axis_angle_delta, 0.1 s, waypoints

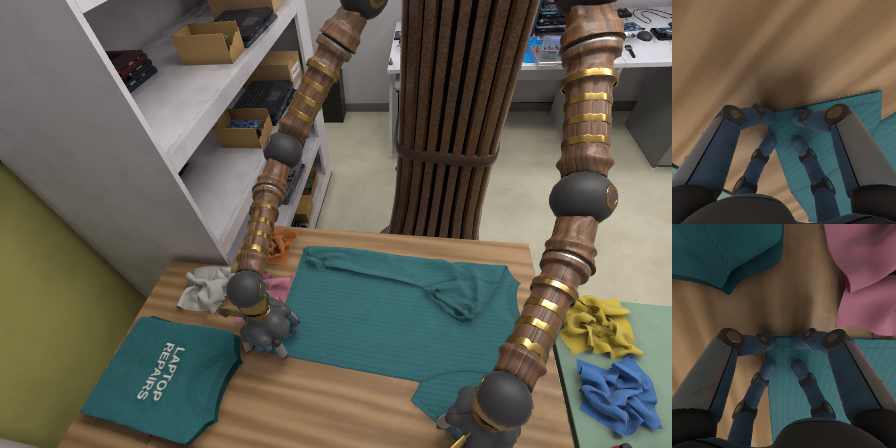R 761 -338 799, 0 0 -100, -78 62 0, 39, tips 0 -29 179, 29 0 179, 0 29 178, -30 0 179. L 829 180 799, 0 0 -100, 14 -99 0, 39, tips 0 29 179, 30 0 179, 0 -30 179, -29 0 179. Base. Camera 1037 39 1699, -60 -30 -74, -32 94 -11

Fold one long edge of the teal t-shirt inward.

right position: 0.0 0.0 -0.3; rotation: 0.22 -0.20 -0.95 0.8; gripper: 3.0; thumb: 0.0 0.4 0.0; index: -0.5 0.0 0.0; middle: 0.0 -0.4 0.0; ring: 0.5 0.0 0.0
left position: -0.1 -0.1 -0.3; rotation: -0.26 0.54 -0.80 0.7; gripper: 3.0; thumb: 0.0 -0.5 0.0; index: -0.5 0.0 0.0; middle: 0.0 0.5 0.0; ring: 0.4 0.0 0.0
base: 0.0 0.0 0.0
